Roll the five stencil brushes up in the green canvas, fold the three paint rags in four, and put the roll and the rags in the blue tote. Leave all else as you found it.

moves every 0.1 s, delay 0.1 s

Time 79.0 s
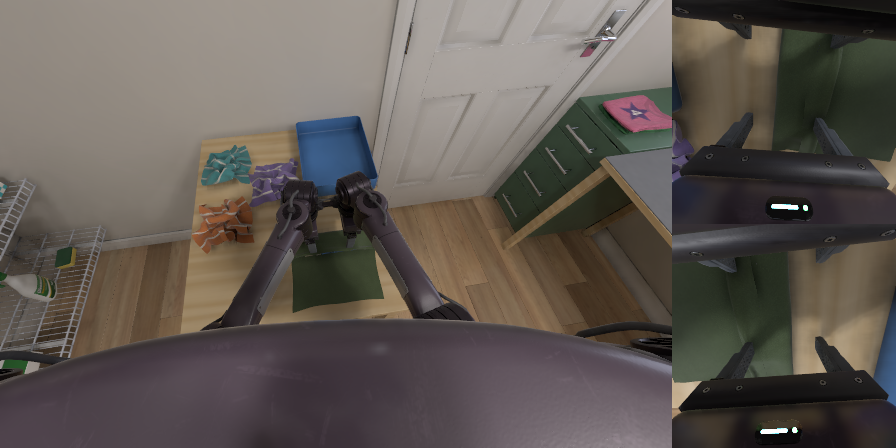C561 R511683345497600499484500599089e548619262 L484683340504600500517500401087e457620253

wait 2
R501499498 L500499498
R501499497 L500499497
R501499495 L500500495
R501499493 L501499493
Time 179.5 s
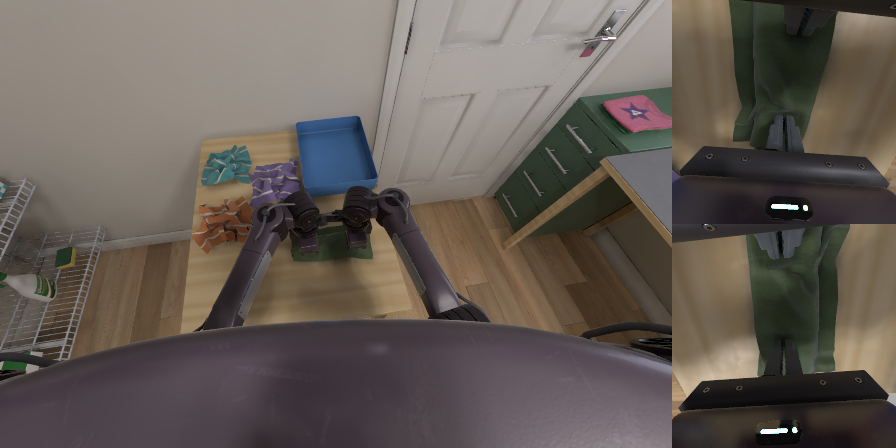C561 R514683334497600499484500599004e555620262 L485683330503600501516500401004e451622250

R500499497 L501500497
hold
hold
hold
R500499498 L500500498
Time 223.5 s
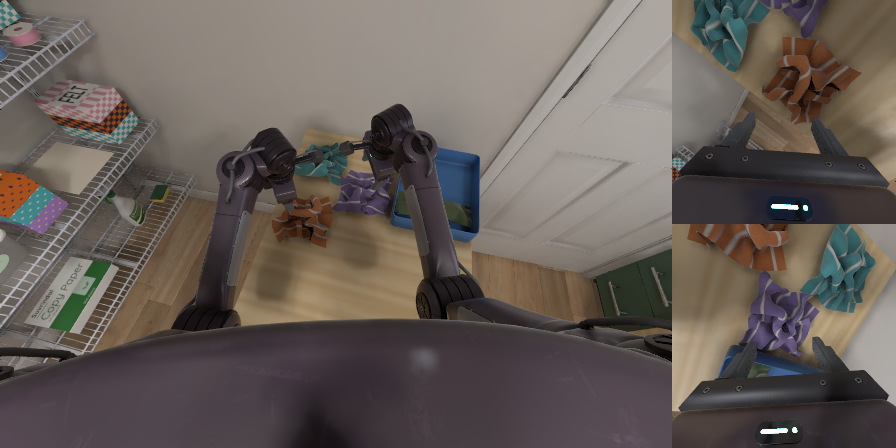C561 R526651372493597524472475593081e552615274 L469651355492597525528526408080e448619261

Re507481500 Le487479501
Re506481501 Le488480502
Re505482501 Le489481502
Re504484502 Le491483503
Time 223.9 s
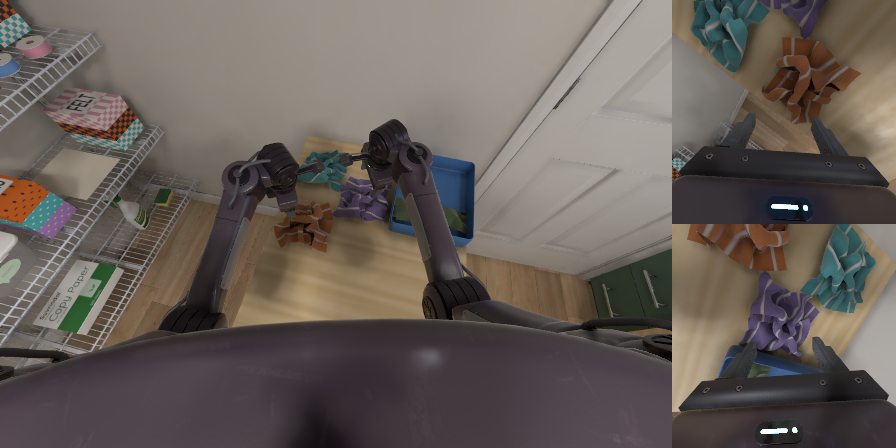C561 R527659372493597524472475593081e554615273 L469659355492597525528526408080e443618261

R500498499e503486502 L500498499e493486503
Re502489502 Le496489503
hold
hold
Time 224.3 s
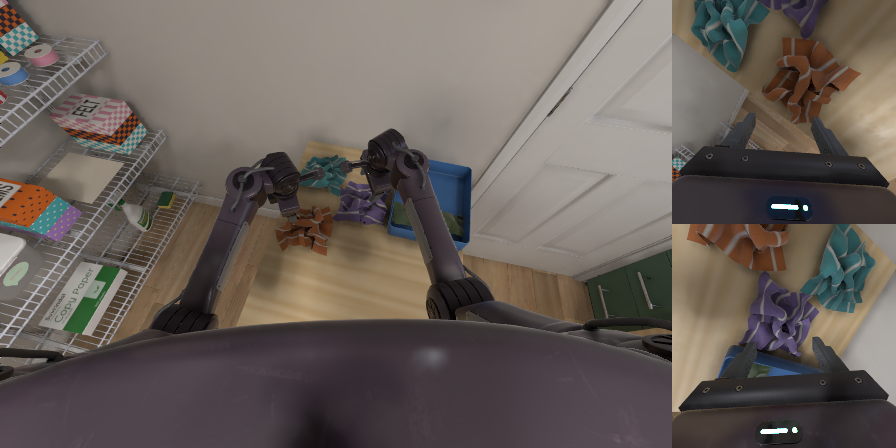C561 R527664372493597524472475593081e555616273 L469664355492597524528526408080e441618261

hold
hold
hold
Re502496505
Re506494508
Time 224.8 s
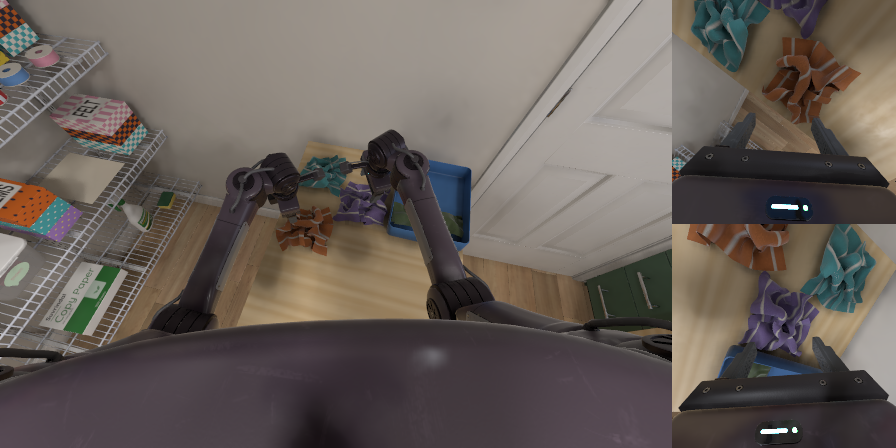C561 R526664372493597524472475593081e556616273 L469663355492597525528526408080e441618261

Re509493512
Re511493513
Re511492515
Re512491516
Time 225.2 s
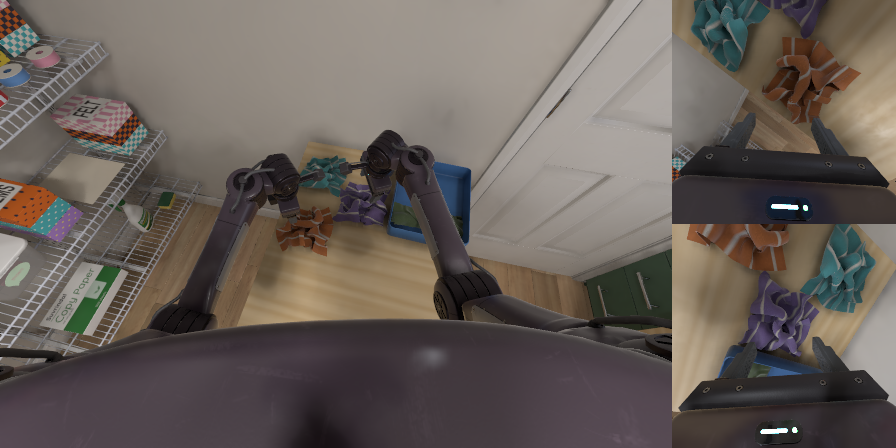C561 R527664372493597525472474592081e560613278 L469664355492597525528526408080e441618261

Re513489516
Re513487517
Re515486518
Re516484519
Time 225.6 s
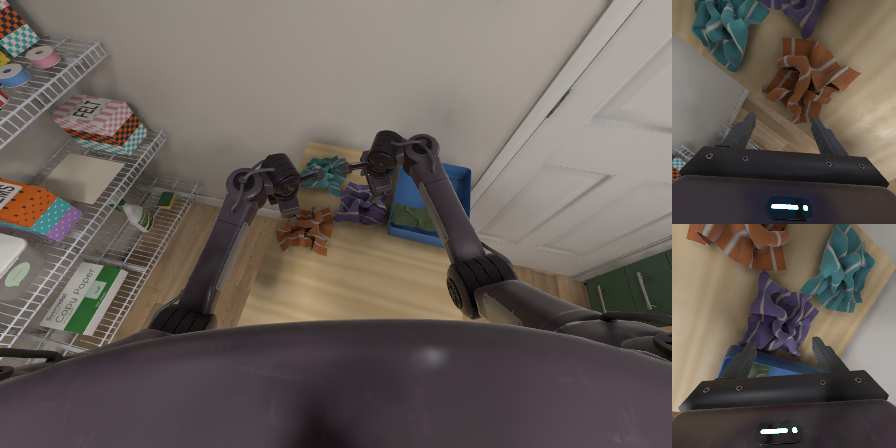C561 R526664372493597525472474592081e567609284 L469664355492597525528526408080e441618261

R500498499e516483518
R500498499500500500496e513484516 L500499499500500500496
R499499498500501500500e506491509 L499499498
R498499496499503501500e499497503 L498499498500499499500
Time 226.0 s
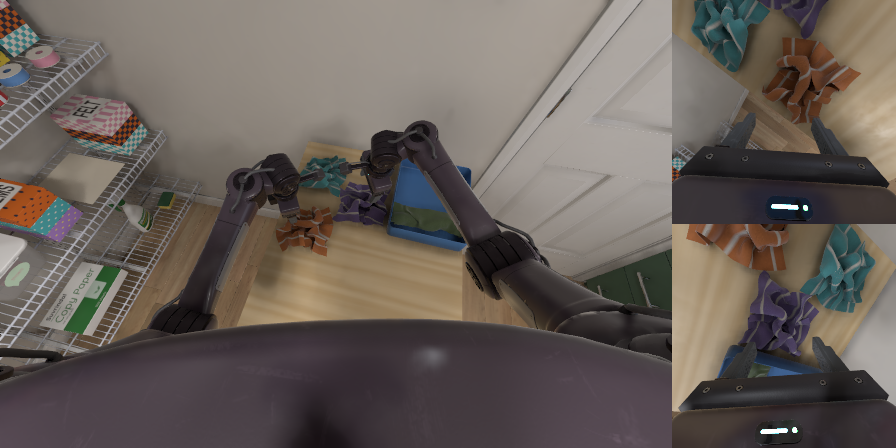C561 R526664372493597525472474593077e572603289 L469664355492597524528526408080e440618260

R497500494499505501496 L497500498500498499500
R496500493499506501500 L495501498499497499500
R495501492498508502496 L494502497499496499496
R494501492498510502500 L494501497499495499500
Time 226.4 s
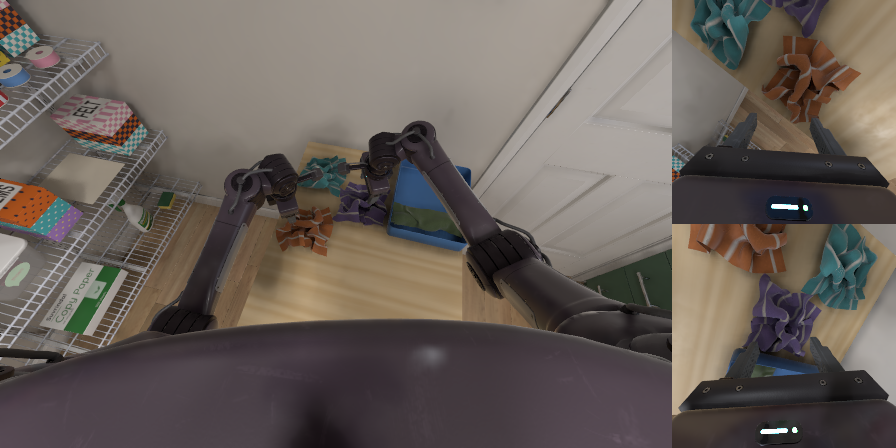C561 R525664370494597523480476595069e571605288 L467664354493597523532524408072e441619260

R493501490498512502496 L492501497499495498496
R492501488498513502500 L492502497499494498500
R491501488498515502496 L492502496499494498496
R491502487497516502500 L491502496499493498500
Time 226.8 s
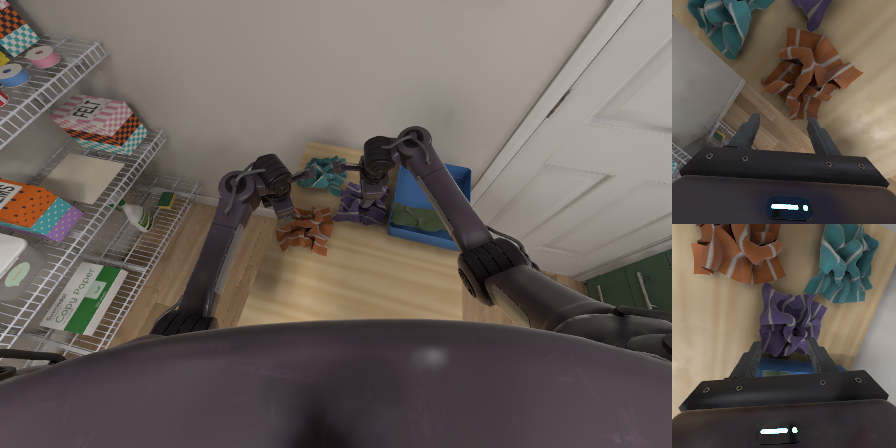C561 R522665366495598521499479598061e567608285 L464665353494598521540522411064e442619258

R491502487497516502496 L491503496499493498496
R491503486497516502500 L491503496498492498500
R490503486497517502496 L492503496498492498496
R490503486497518502500 L492503496499492498500
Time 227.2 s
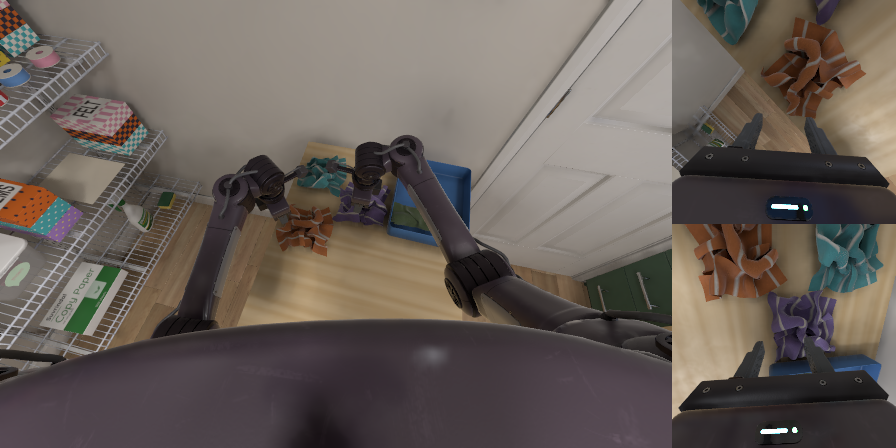C561 R518667360497598517527484595053e561611280 L460667352495598518552518417056e443620257

R490502486498518502496 L492503495499492498496
R490503485498518502500 L492503495498492498500
R490503486498517502496 L493503495498492498496
R491504487498517502500 L494503496498492498500
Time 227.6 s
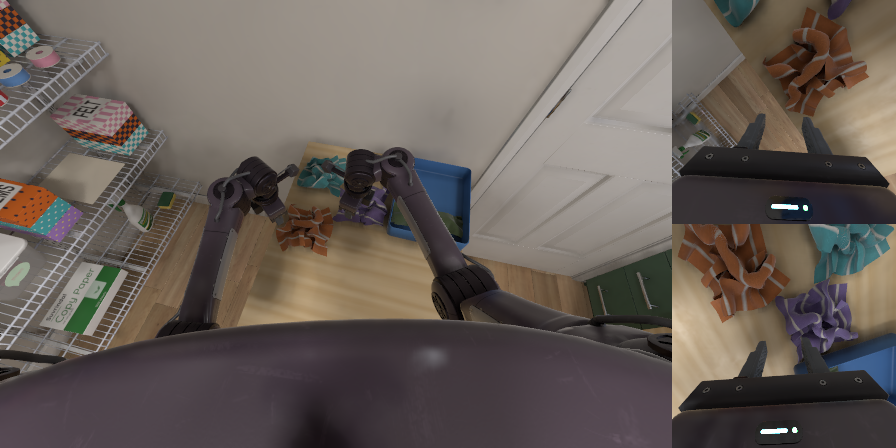C561 R513669354498599515553489584045e556615275 L457669350496599515563514423048e444620256

R491504488498517502496 L495503496498492498496
R491503488498516502500 L496504496499492498500
R492503489498515501496 L497504495499493499496
R491504490498514501500 L498503496499493499500
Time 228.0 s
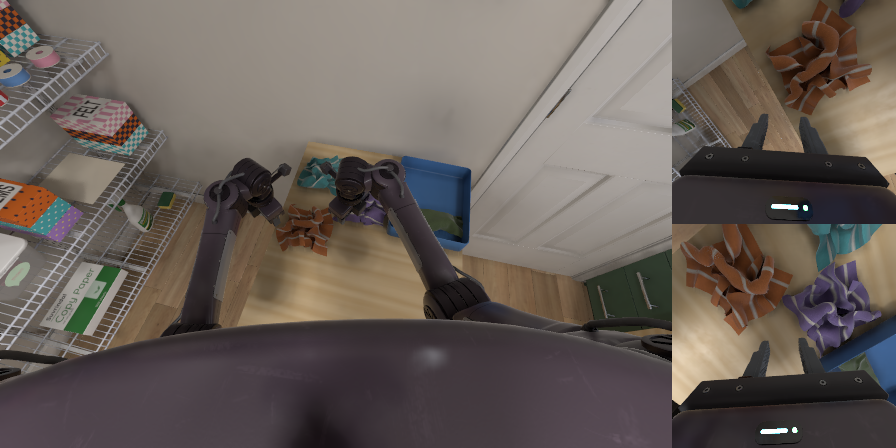C561 R510670350499599512570492571037e553617271 L455671349497599512571510430040e445621254

R491504491498514501496 L499504496498492499496
R492506490498515501500 L500505496498492499500
R491507489498517502496 L500505496499492499496
R490507489498517502495 L500506495499491499500
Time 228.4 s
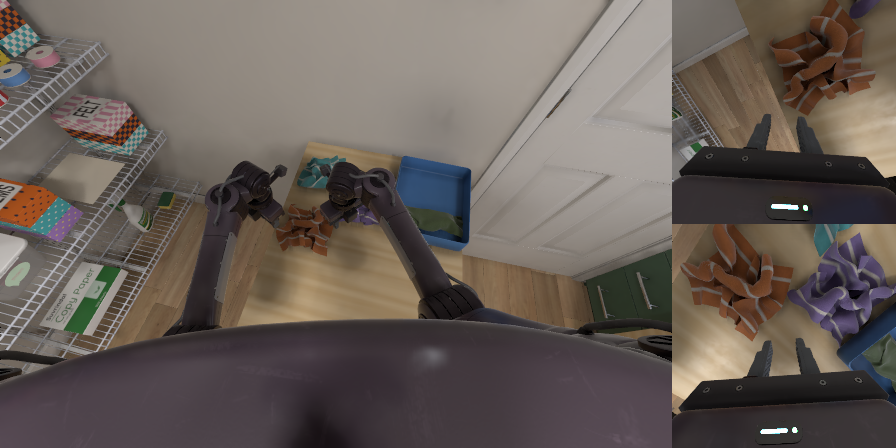C561 R506673346500600509585496553029e552618268 L454673348498600509579508439032e446621254

R489507489498517501500 L499506495498491499496
R489509489498518501500 L499507495498491499500
R490509490498518501500 L500507495498490499500
R490509490498517501500 L500508495498490499500
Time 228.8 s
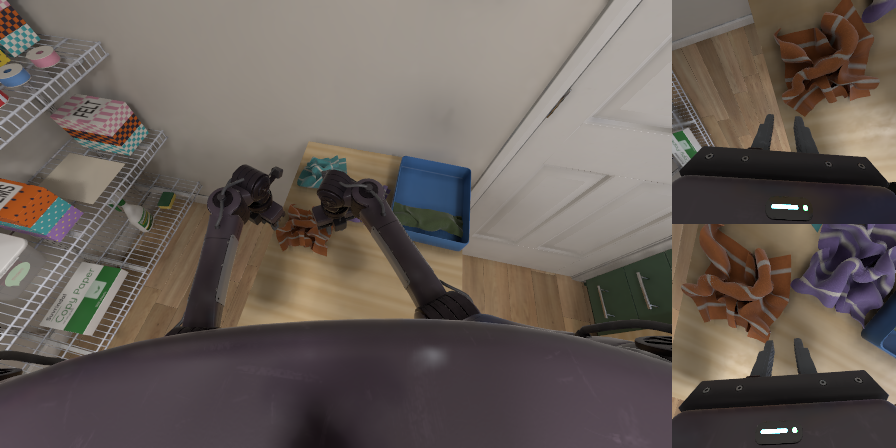C561 R501677342500600506596499528028e550618266 L454676346498600506587505450028e446621254

R490509490499517501500 L500508495498491499500
R490509490499516500500 L500507495498491499500
R491509491498515500500 L500506496499491499500
R491508492498514501500 L500506496499492499500
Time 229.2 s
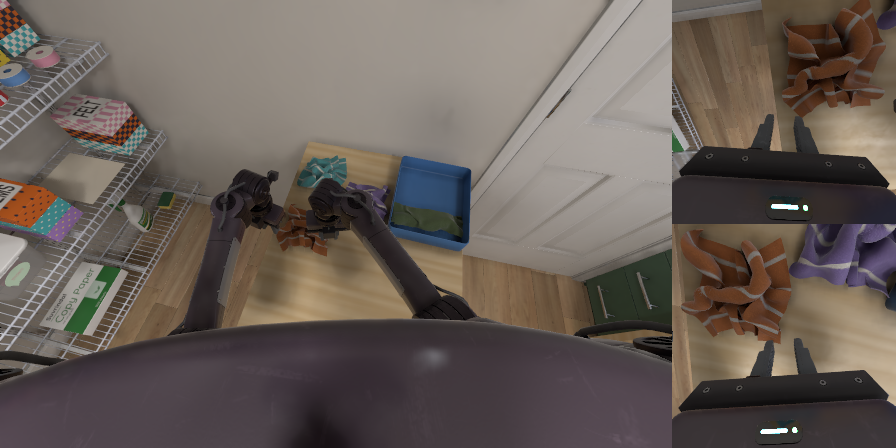C561 R496681338500600503600499503028e548619265 L454680345499600503593502463028e446621253

R492507492499513501500 L499506497498493500500
R493506493499512500500 L500505497499494500500
R495505494499510500500 L500504497499495500500
R496504496500507500500 L500503497499496500500
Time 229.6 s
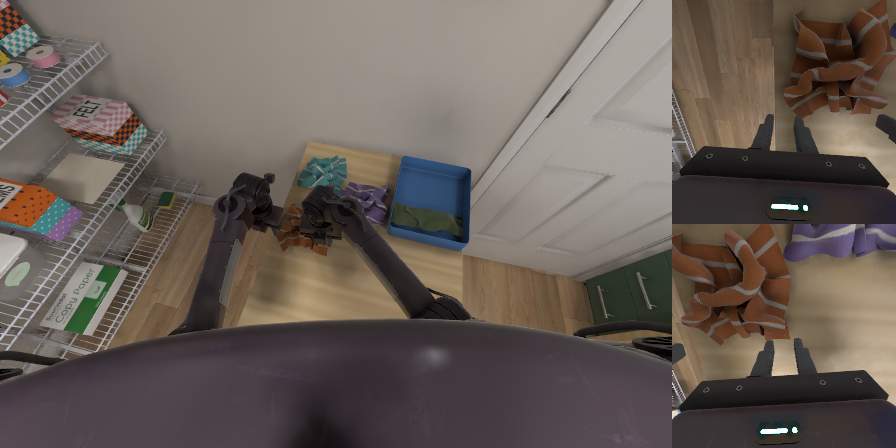C561 R493685335500600501599500484028e547619264 L453683343500600501596500473028e447621253

R497503497500505500500 L501501499500497500500
R498501498 L501500499500498500500
R500500498500501501500
hold
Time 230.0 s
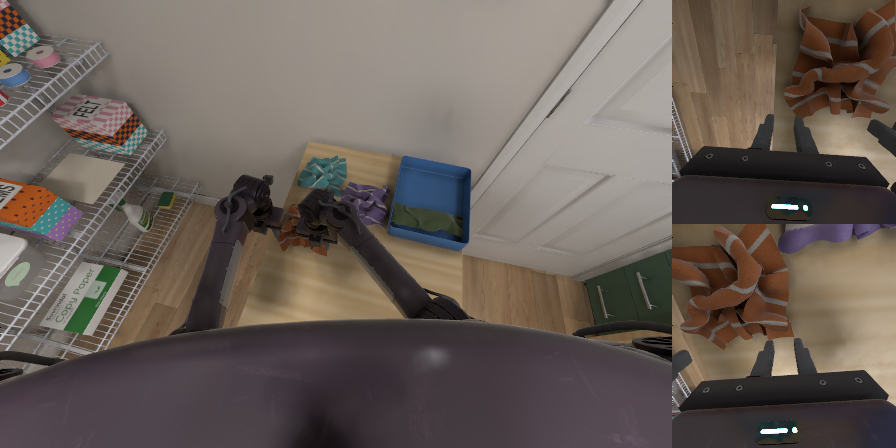C561 R491686334500600500597500478028e546619263 L453684343500600500597500477028e447621253

R501499499500500500500
hold
hold
R500505500
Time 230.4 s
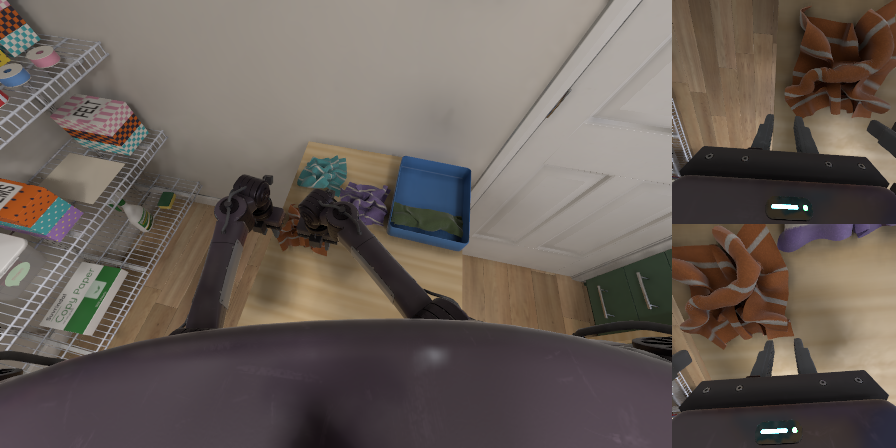C561 R492686334500600500597500477028e546619263 L453684343500600500597500477028e447621253

R499511501
R499516501
R499519501e500495515
R500516501
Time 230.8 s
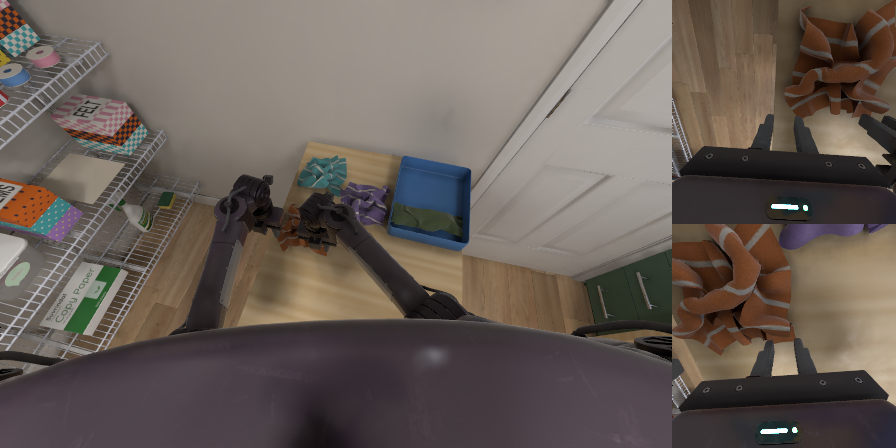C561 R491694335500600500597500477028e546617267 L453683343500600500597500477028e447621253

R501512500
R500508499
R500506499
R501505499
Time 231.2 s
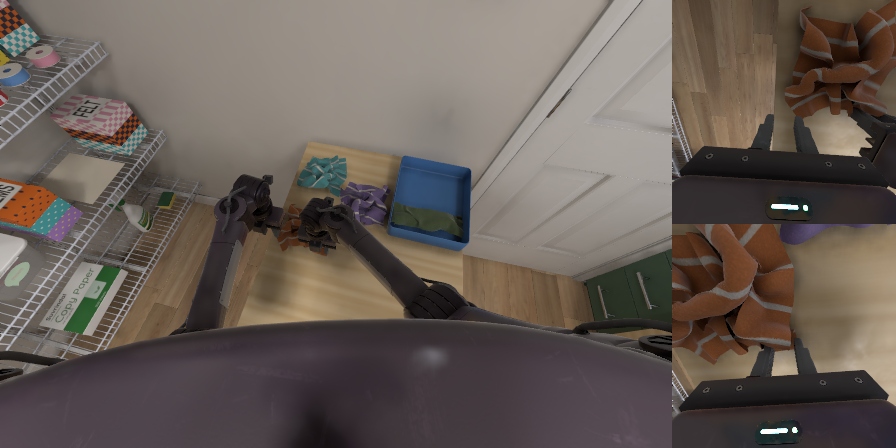C561 R491698335500600500597500477028e546616269 L453683343500600500597500477028e447621253

R501503499
hold
hold
R501502499500500500497
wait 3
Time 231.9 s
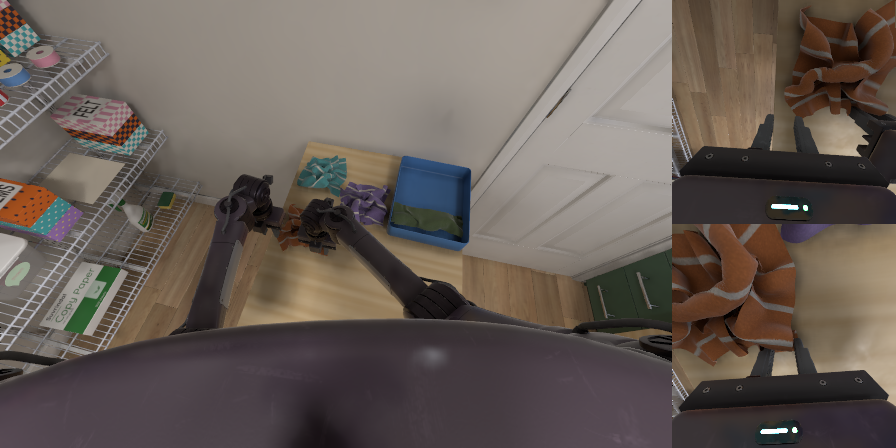C561 R490698336499600501597501477028e546616270 L453683343500600500597500477028e447621254

hold
R502501498499500499497
hold
R502501498500500499497
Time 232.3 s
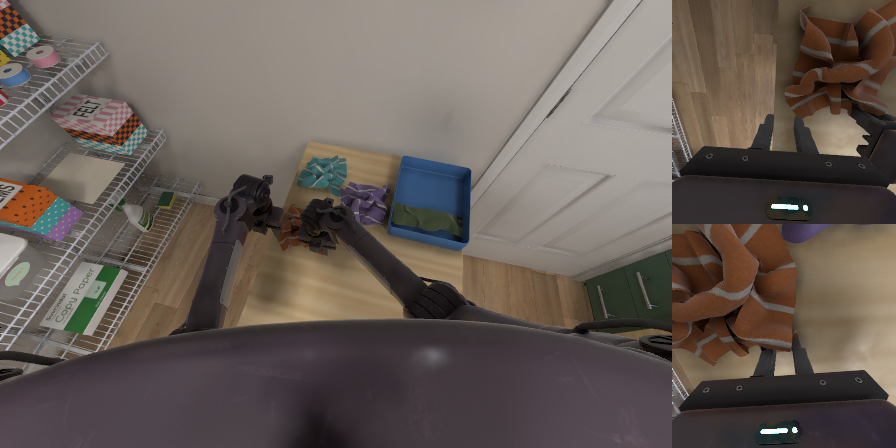C561 R490698335500600500597501477023e546616270 L453683343500600500597500477028e447621254

hold
R503502498500500500497
hold
R503501498499500499497
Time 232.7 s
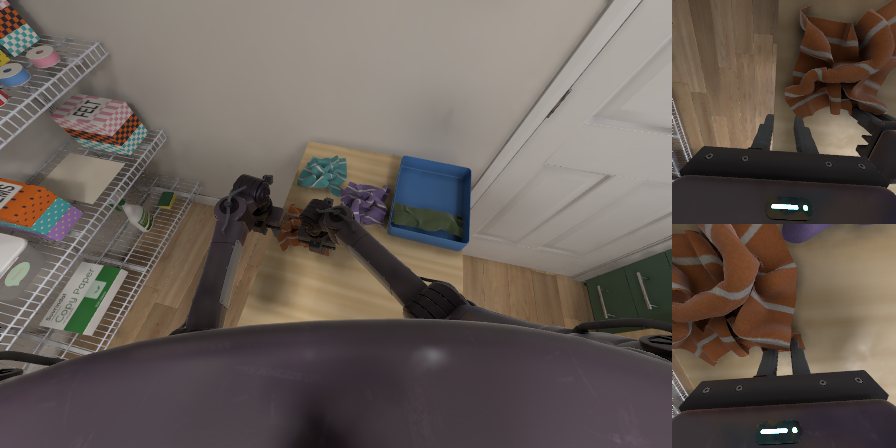C561 R490698335499600501597501477017e546616269 L453683343500600500597500477028e447621253

hold
R502502498500500500497
R502501498500500500500
R502501498500500499497
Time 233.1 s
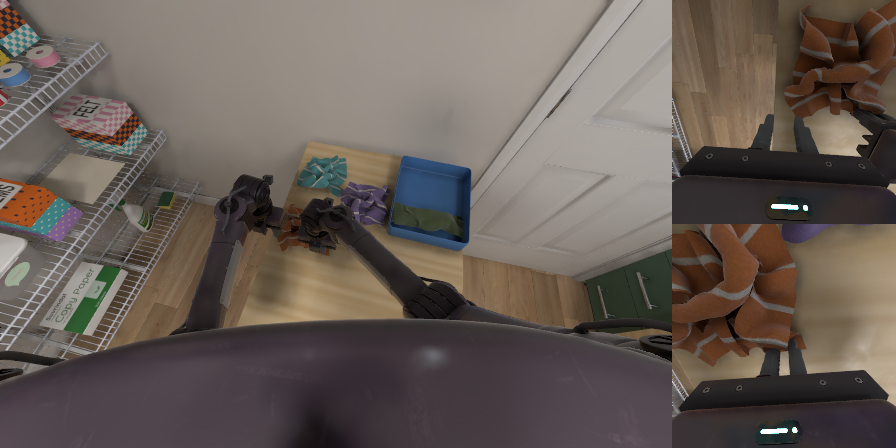C561 R490698335499600501597501477012e546616269 L453683343500600500597500477028e447621253

hold
R502501498499500500497
hold
hold
